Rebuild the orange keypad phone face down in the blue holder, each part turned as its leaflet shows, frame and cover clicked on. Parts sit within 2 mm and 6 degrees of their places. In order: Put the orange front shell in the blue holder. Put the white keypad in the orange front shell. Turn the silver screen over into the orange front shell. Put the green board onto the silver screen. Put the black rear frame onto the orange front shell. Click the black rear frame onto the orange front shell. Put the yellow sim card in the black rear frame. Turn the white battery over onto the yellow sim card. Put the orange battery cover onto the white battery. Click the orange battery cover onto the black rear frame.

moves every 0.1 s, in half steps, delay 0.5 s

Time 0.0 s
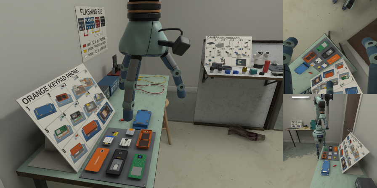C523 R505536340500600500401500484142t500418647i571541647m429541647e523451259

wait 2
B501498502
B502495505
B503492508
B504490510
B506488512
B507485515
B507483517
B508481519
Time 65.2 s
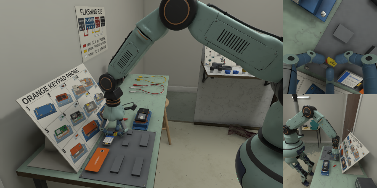C523 R474619420500600500485500401021t500482633i516509633m484510632e531495395

hold
hold
hold
hold
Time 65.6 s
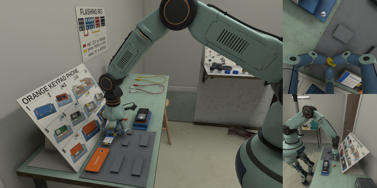C523 R474619420500600500485500401016t500484632i514507632m485508632e531495395

hold
hold
R500488500
R500474500
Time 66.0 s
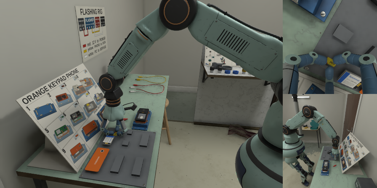C523 R474619420500600500485500401015t500485632i514507632m485507632e531495395

R504458502
R510448508
R527452521
R527474521
hold
R500500500
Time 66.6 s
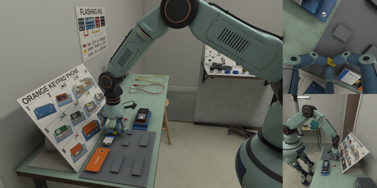C523 R474616420500600500485500401015t500485631i514507632m485507632e532493395

hold
R504500504
R514498512
R527496521
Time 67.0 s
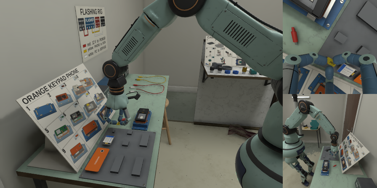C523 R479607423500600500485500401015t500485631i514507632m485507632e537486395

R541496531500502500500
R553496542
R562492550500502500500
R568492552500502500500
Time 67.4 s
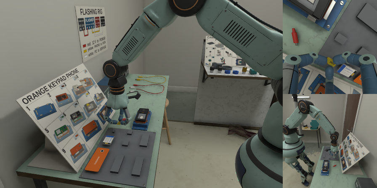C523 R479607424500600500485500401015t500485631i514507632m485507632e537486396

R562494548500502500500
R549500540
R533508525500502498500
R518510515
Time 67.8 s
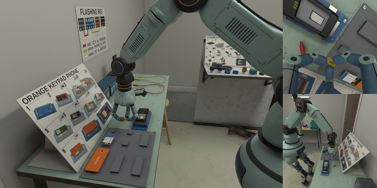C523 R487606430500600500484500401015t500485631i514507632m485507632e541483399

R508508506
R504504502
hold
hold
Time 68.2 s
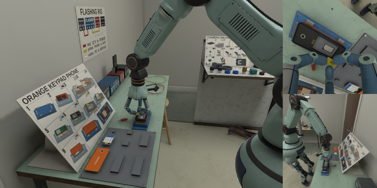C523 R500605441499600500483500401015t500485631i514507632m485507632e548480404

R500508502500496500500
R500516502500492500500
R500516502500494500500
R500512500500496500500
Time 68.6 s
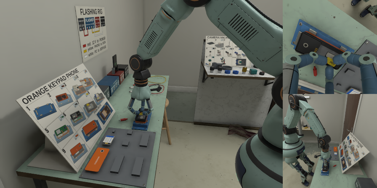C523 R503607443500600500482500402015t500485631i514507632m485507632e548480405

R500508500
hold
R498502500
hold
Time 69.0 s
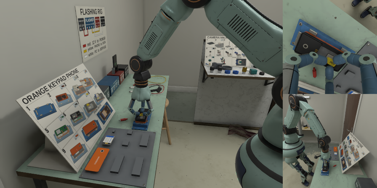C523 R503608443500600500485500401015t500485631i514507632m485507632e547481406

hold
hold
R502500500
hold
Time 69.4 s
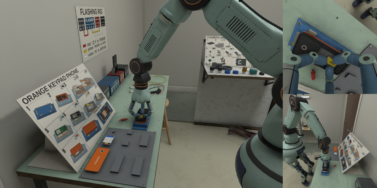C523 R503610443500600500487500401015t500485631i514507632m485507632e547482406

hold
hold
hold
Rm502500499
Rt500498501i500501500m500501500
Rt500495501i502502500m498502500
Rt500495501i503503500m497503500
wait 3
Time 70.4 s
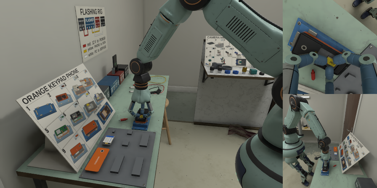C523 R503610443500600500487500401015t500485631i514507632m485507632e547482406

hold
R500494500
R500482500
R500474500
